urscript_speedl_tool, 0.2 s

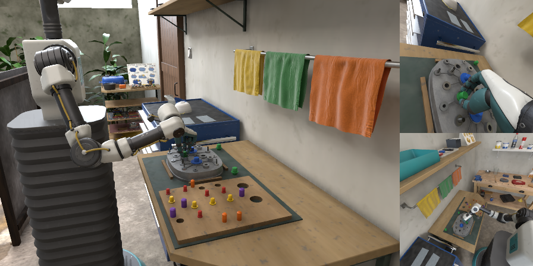R -74 456 1155, 3 100 6, 47 -7 88, 14, tips 15 31 125, 24 60 126, 6 60 125, -10 43 56, -22 42 51. Base. Camera 535, -1 31 95, 100 2 0

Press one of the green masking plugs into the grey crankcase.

speedl(in_tool([0.001, -0.001, -0.002, 0.00, 0.00, 0.00]), a=5)
rq_move(254)
set_thumb([0.000, 0.000, 0.000])
set_index([0.000, 0.006, 0.000])
set_middle([0.000, 0.000, 0.000])
set_ring([0.002, -0.005, 0.016])
set_little([0.001, -0.001, 0.011])
set_base([0.000, 0.000, 0.00])
